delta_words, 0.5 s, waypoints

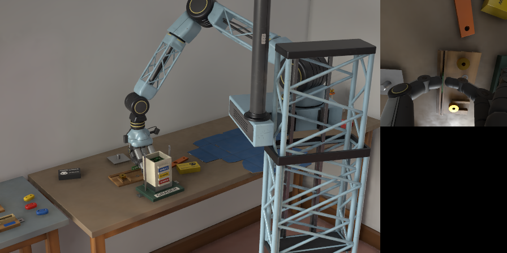R -217 1051 2138, 0 100 0, 53 1 -85, 5, tips 0 -15 158, 30 125 157, 0 13 160, -30 125 157. Base. Camera 1078, 0 38 93, 100 0 0

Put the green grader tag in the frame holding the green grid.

R up 1 close 5t500504500i500499502m500493498r500499502 B500500500
